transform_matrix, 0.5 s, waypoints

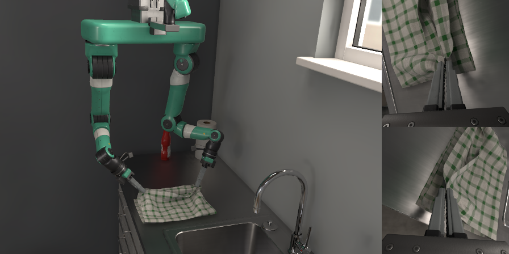R 107 -57 65, 15 65 -74, 93 16 32, 3. L 161 201 68, 12 -43 -89, -90 33 -28, 3. Base. Camera 1565 -688 927, -81 48 -33, 49 87 6
right matrix: -0.329 0.933 0.145 0.107 0.741 0.159 0.653 -0.057 0.586 0.322 -0.744 0.065; gripper: 0.003
left matrix: -0.416 -0.902 0.117 0.161 -0.839 0.331 -0.432 0.201 0.351 -0.278 -0.894 0.068; gripper: 0.003
base: 0.000 0.000 0.000

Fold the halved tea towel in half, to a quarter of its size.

right matrix: -0.353 0.927 0.131 0.101 0.735 0.188 0.651 -0.056 0.579 0.326 -0.748 0.060; gripper: 0.000
left matrix: -0.437 -0.894 0.103 0.155 -0.831 0.357 -0.426 0.202 0.344 -0.271 -0.899 0.062; gripper: 0.000
